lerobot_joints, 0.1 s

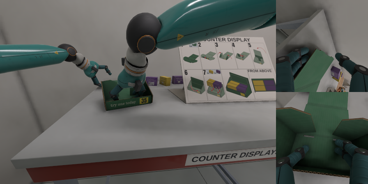R joints 105 33 -86 103 -132 63 -22, 529 97 22, 53 31 -79, 59 -80 9, 65, tips 0 -42 145, 12 41 146, -12 40 146. L joints 66 52 -28 70 -110 47 -12, 749 280 49, 71 -35 -61, 53 -30 79, 66, tips 0 42 145, 12 -41 146, -12 -41 147. Torso joints 431. Base. Head 7 19. Camera 193 10 159, 94 11 -32, 12 -99 0
{"right_j1.pos": 104.7, "right_j2.pos": 32.7, "right_j3.pos": -86.4, "right_j4.pos": 102.5, "right_j5.pos": -132.2, "right_j6.pos": 62.8, "right_j7.pos": -22.2, "right_grip.pos": 51, "right_thumb_x.pos": 0.0, "right_thumb_y.pos": -41.6, "right_thumb_z.pos": 145.0, "right_index_x.pos": 11.5, "right_index_y.pos": 40.6, "right_index_z.pos": 146.5, "right_middle_x.pos": -11.5, "right_middle_y.pos": 40.2, "right_middle_z.pos": 146.4, "left_j1.pos": 65.8, "left_j2.pos": 52.4, "left_j3.pos": -28.3, "left_j4.pos": 69.7, "left_j5.pos": -110.4, "left_j6.pos": 46.7, "left_j7.pos": -12.3, "left_grip.pos": 53, "left_thumb_x.pos": 0.0, "left_thumb_y.pos": 42.3, "left_thumb_z.pos": 145.2, "left_index_x.pos": 11.5, "left_index_y.pos": -40.9, "left_index_z.pos": 146.5, "left_middle_x.pos": -11.5, "left_middle_y.pos": -41.3, "left_middle_z.pos": 146.7, "t1.pos": 430.8, "forward.pos": 0.0, "left.pos": 0.0, "turn_left.pos": 0.0, "pan.pos": 6.9, "tilt.pos": 18.8}

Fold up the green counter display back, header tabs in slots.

{"right_j1.pos": 103.8, "right_j2.pos": 31.5, "right_j3.pos": -87.5, "right_j4.pos": 100.7, "right_j5.pos": -132.7, "right_j6.pos": 62.4, "right_j7.pos": -22.4, "right_grip.pos": 60, "right_thumb_x.pos": 0.0, "right_thumb_y.pos": -50.5, "right_thumb_z.pos": 146.5, "right_index_x.pos": 11.5, "right_index_y.pos": 41.0, "right_index_z.pos": 146.5, "right_middle_x.pos": -11.5, "right_middle_y.pos": 45.3, "right_middle_z.pos": 147.9, "left_j1.pos": 66.1, "left_j2.pos": 52.5, "left_j3.pos": -29.0, "left_j4.pos": 71.3, "left_j5.pos": -108.5, "left_j6.pos": 46.2, "left_j7.pos": -20.0, "left_grip.pos": 53, "left_thumb_x.pos": 0.0, "left_thumb_y.pos": 42.2, "left_thumb_z.pos": 145.2, "left_index_x.pos": 11.5, "left_index_y.pos": -41.5, "left_index_z.pos": 146.4, "left_middle_x.pos": -11.5, "left_middle_y.pos": -41.2, "left_middle_z.pos": 146.7, "t1.pos": 429.9, "forward.pos": 0.0, "left.pos": 0.0, "turn_left.pos": 0.0, "pan.pos": 6.9, "tilt.pos": 18.8}
